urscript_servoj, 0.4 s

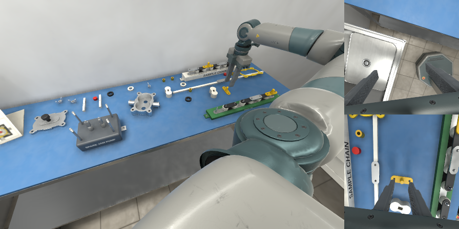R joints 75 103 -79 98 -87 86 -65, 342 -729 62, 0 0 -100, -86 50 0, 37. L joints -9 120 23 108 122 -91 27, 451 474 307, 0 0 -100, 0 -100 0, 128. Torso joints 689. Base. Head -44 49. Camera 108 -55 531, 46 -45 -76, -70 -72 0
servoj([1.3075, 1.7964, -1.3855, 1.7025, -1.5267, 1.4940, -1.1331]) # right
rq_move(182) # right
servoj([-0.1653, 2.0949, 0.4042, 1.8886, 2.1264, -1.5908, 0.4766]) # left
rq_move(0) # left
set_torso([0.689])
set_base([0.000, 0.000, 0.0000])
set_head([-0.7725, 0.8627])

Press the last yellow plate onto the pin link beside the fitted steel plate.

servoj([1.2990, 1.7981, -1.4031, 1.7050, -1.5277, 1.4683, -1.1249]) # right
rq_move(204) # right
servoj([-0.1662, 2.0955, 0.4044, 1.8881, 2.1265, -1.5904, 0.4763]) # left
set_base([0.000, 0.000, 0.0003])
set_head([-0.7702, 0.8627])
